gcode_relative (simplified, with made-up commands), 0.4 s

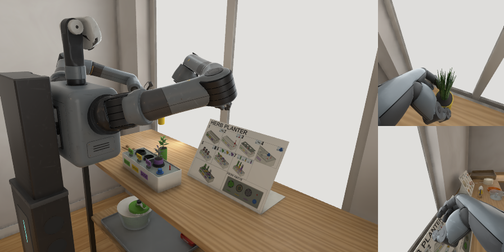R 572 -233 372, 70 10 -71, 14 -99 0, 30, tips 17 24 124, 26 70 125, 6 70 125, -13 40 67. L 662 276 235, 29 -49 -82, -82 -57 6, 24, tips 16 -16 124, 26 -70 125, 6 -44 64, -13 -41 57. Camera -349 -885 616, 71 64 -29, 68 -73 3

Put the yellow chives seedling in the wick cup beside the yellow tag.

T1 G91 G1 X0.0 Y0.0 Z0.0 A0.0 B0.0 C0.0 S30.1
T2 G91 G1 X-72.5 Y-57.3 Z25.7 A0.2 B-0.3 C-12.9 S9.3
T2 M100 (middle) 0.0 -1.0 -0.3
T2 M100 (ring) -0.1 -0.9 -0.3
